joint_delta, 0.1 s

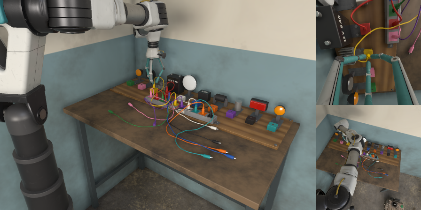R joints 82 28 -104 55 94 -71 -87, 722 -298 82, 1 1 -100, -40 92 0, 17, tips 0 -15 200, 13 7 199, -13 8 199. Torso joints 458. Base. Camera -589 -516 608, 88 13 -46, 14 -99 -1

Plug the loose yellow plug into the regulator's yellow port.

R500493502487506491492499t500499500i500500500m500501500 B500500500
